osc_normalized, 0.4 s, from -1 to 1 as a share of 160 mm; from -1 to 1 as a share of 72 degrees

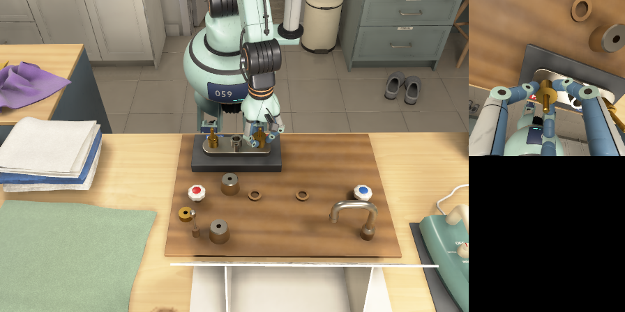R 409 96 945, -1 0 -100, -19 -98 0, 29, tips 0 -22 146, 21 6 145, -17 16 146. Base. Camera 1221 68 1738, -68 -3 -73, -2 100 -3

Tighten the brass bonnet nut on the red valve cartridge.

[-0.003, -0.001, 0.000, -0.003, -0.006, -0.093, 0.80, 0.000, 0.000, 0.000, -0.005, 0.016, 0.000, -0.011, -0.015, -0.005, 0.000, 0.000, 0.000]
